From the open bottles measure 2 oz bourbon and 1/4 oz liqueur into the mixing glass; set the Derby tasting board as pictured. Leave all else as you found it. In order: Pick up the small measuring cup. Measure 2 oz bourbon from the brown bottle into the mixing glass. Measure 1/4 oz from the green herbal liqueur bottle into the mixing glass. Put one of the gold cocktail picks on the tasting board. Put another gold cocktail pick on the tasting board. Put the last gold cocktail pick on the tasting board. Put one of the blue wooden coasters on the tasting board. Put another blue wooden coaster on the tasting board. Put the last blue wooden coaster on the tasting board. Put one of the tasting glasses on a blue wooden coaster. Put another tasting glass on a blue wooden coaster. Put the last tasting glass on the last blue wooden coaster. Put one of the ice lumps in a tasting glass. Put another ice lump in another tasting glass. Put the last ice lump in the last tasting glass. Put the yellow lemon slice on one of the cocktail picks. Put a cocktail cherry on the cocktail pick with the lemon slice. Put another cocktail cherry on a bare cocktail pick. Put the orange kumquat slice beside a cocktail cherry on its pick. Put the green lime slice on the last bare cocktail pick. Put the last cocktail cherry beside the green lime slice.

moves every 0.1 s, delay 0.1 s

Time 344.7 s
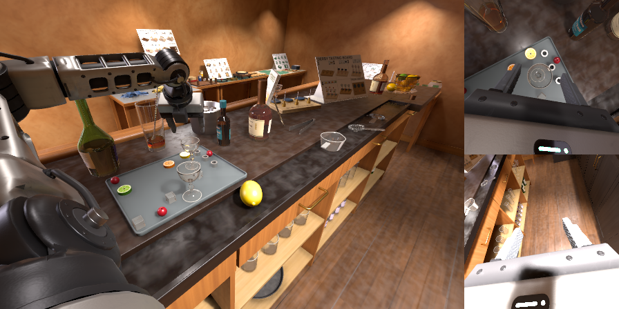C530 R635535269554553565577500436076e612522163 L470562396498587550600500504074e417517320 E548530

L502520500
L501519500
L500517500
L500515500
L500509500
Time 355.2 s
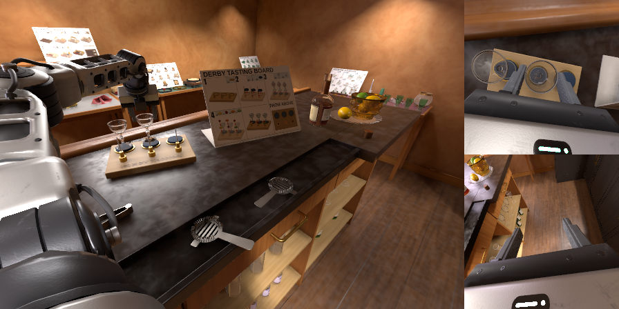C530 R635535269554553565577500436076e612522163 L425564424482586547593500536057e424521327 E548530

L500505500
L500505500
hold
L500502500
hold
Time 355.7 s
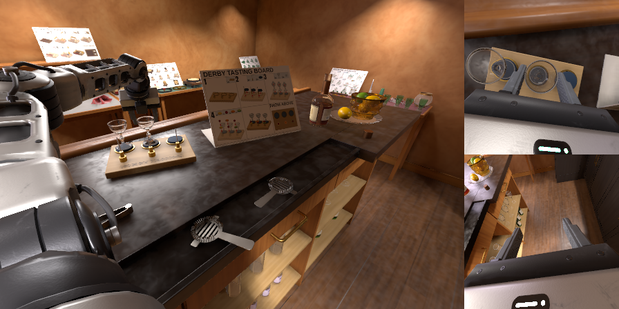C530 R635535269554553565577500436076e612522163 L425566424482586547593500536057e423522327 E548530

hold
hold
L500500500500500500511
hold
hold
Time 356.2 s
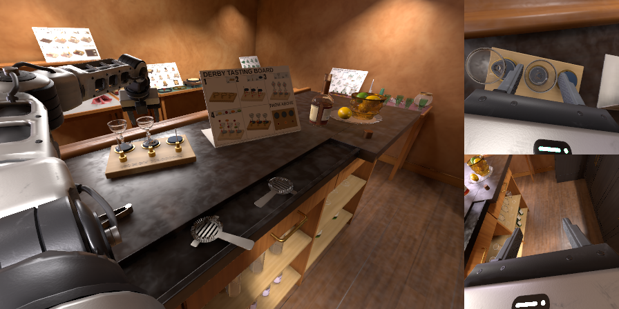C530 R635535269554553565577500436076e612522163 L425566424482586547593500536068e423522328 E548530

hold
L500496500
L500487500
L507480496500501500500
L519478490500504500500e494498494
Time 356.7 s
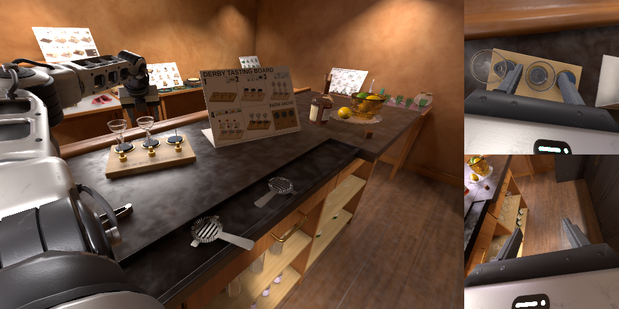C530 R635535269554553565577500436076e612522163 L425563424482586547593500536068e424521327 E548530

L530482483500507500500e490501493
L539489478499509499500e489499490
L543492474499510500500
L545494473500511500500
L545494473500511500500
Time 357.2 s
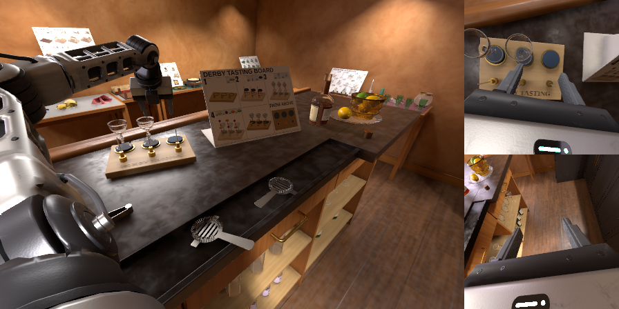C530 R635535269554553565577500436076e612522163 L444556414489586549598500522068e419519323 E548530

L545494474499511499500
L546494474499511499500
L546494474500511500500
L545494474500510500500
L545494474499510499500
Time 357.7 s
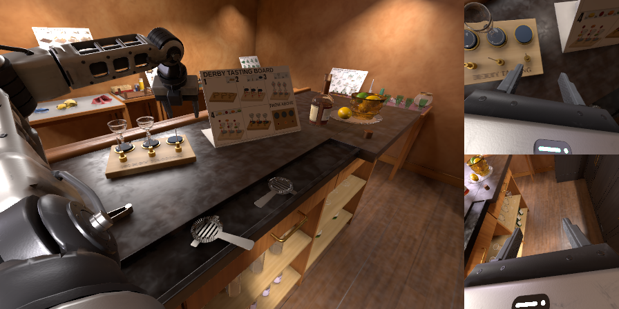C530 R635535269554553565577500436076e612522163 L468552400498586550600501502068e418516322 E548530

L545494474499511499500
L545494474500511500500
L540494476500510500500
L533496481499508499500
L522497488499505499500
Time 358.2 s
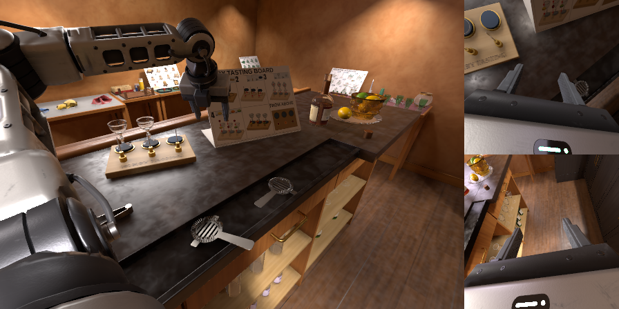C530 R635535269554553565577500436076e612522163 L491549387508587549599501484068e424509323 E548530

L510499495
L502499499500501500500
hold
hold
B499500500
